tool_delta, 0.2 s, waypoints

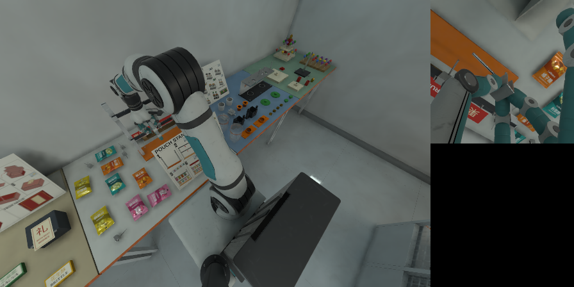R -340 583 500, 8 100 -2, -88 6 -48, 11, tips 0 -14 146, 89 -29 145, 7 11 146, -7 11 146, -89 -29 145. Base. Camera 863, 0 82 57, 100 0 0

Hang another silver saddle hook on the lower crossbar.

R497509500494498538489t500517490i501500500m494488493r505486492l500500500 B500500500
